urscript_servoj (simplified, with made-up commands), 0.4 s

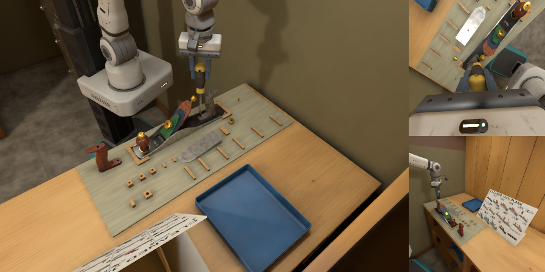R joints 7 6 102 0 72 -126, 501 -55 1027, 0 0 -100, -87 -48 0, 31. Torso joints 367. Camera 893 -594 1510, -38 54 -75, 81 58 1
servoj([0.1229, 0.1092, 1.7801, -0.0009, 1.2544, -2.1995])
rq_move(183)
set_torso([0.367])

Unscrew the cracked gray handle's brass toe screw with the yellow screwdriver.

servoj([0.1212, 0.1073, 1.7645, -0.0010, 1.2710, -2.8143])
rq_move(205)
